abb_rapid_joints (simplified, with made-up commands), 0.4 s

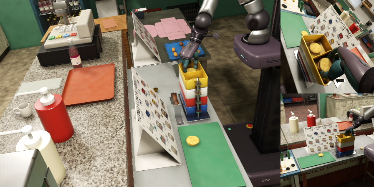R joints 44 28 63 128 110 -9 -139, 438 134 203, -1 1 -100, 82 57 0, 34, tips 15 14 125, 15 81 125, 6 45 62, -10 42 56, -22 42 51. Torso joints 757. Base. Camera 688 1254 872, 1 -83 -56, -99 7 -13
MoveAbsJ [44.0,28.0,62.6,128.5,109.5,-8.8,-139.3], v10, fine, tool0;
g_MoveTo 34.2;
Set_thumb [15.2,13.7,124.7];
Set_index [15.0,80.9,125.5];
Set_middle [6.2,44.8,62.5];
Set_ring [-10.4,42.3,56.1];
Set_little [-21.9,41.5,51.2];
Set_torso [757.5];
Set_base [0.0,0.0,0.0];

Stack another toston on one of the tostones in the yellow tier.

MoveAbsJ [54.7,30.1,78.2,126.9,117.8,-18.1,-146.8], v200, fine, tool0;
g_MoveTo 38.2;
Set_thumb [15.2,10.0,124.7];
Set_index [14.9,83.1,125.4];
Set_middle [6.2,43.8,66.5];
Set_ring [-10.4,42.3,59.1];
Set_little [-21.1,40.7,51.8];
Set_base [-0.2,0.0,0.0];
